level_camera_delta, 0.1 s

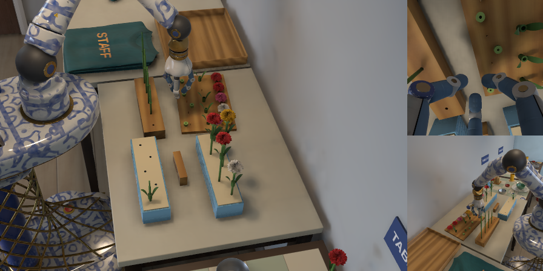R -37 1115 1287, 0 100 -1, 81 0 -59, 22, tips 0 -19 146, 16 9 147, -16 10 147. Base. Camera 1225, 3 72 70, 100 -4 0

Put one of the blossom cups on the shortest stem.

R510515549501509500499t500500500i500500500m500500499 B500500500
